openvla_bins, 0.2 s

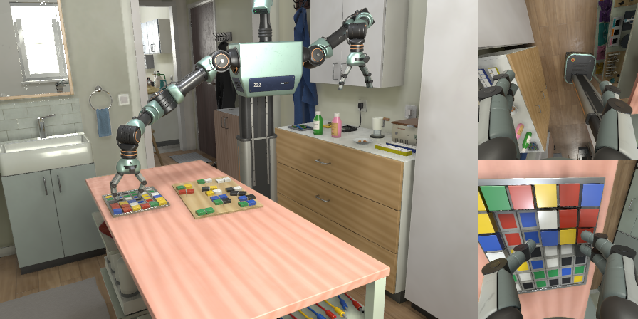R -426 136 1549, -7 98 21, -88 4 -47, 69, tips 0 -44 146, 12 43 147, -12 42 147. L 522 -332 1811, 4 96 26, -95 12 -28, 126, tips 0 75 145, 12 -74 147, -12 -74 147. Base. Camera 564, -4 -96 -26

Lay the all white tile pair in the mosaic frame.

155 117 137 130 102 121 147 128 128 128 128 128 128 128 128 128 128 128 128 128 128 128 255 128 128 128 128 128 128 128 128 128 128 128 128
